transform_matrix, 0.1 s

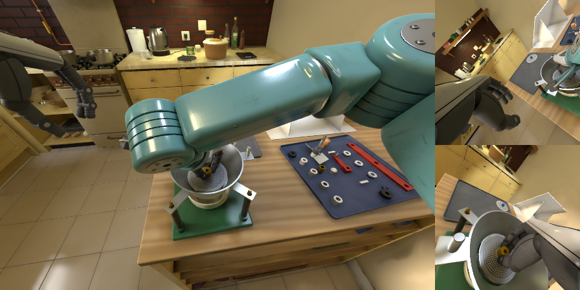R 419 36 991, 3 1 -100, 87 -50 2, 13, tips 15 32 124, 23 61 126, 6 60 125. L 383 245 1163, 0 -1 -100, -99 14 0, 35, tips 15 -22 124, 24 -72 125, 6 -72 125. Base. Camera 180 3 1299, 74 2 -67, 3 -100 0
right matrix: 0.500 0.866 0.027 0.419 0.866 -0.500 0.007 0.036 0.020 0.020 -1.000 0.991; gripper: 0.013; thumb: 0.015 0.032 0.124; index: 0.023 0.061 0.126; middle: 0.006 0.060 0.125
left matrix: -0.136 -0.991 0.003 0.383 -0.991 0.136 -0.006 0.245 0.006 -0.004 -1.000 1.163; gripper: 0.035; thumb: 0.015 -0.022 0.124; index: 0.024 -0.072 0.125; middle: 0.006 -0.072 0.125
base: 0.000 0.000 0.000

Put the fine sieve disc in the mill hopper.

right matrix: 0.495 0.868 0.047 0.419 0.868 -0.496 0.009 0.036 0.031 0.037 -0.999 0.985; gripper: 0.000; thumb: 0.016 0.046 0.119; index: 0.022 0.053 0.123; middle: 0.006 0.054 0.123
left matrix: -0.136 -0.991 0.003 0.382 -0.991 0.136 -0.006 0.244 0.005 -0.004 -1.000 1.163; middle: 0.006 -0.073 0.125
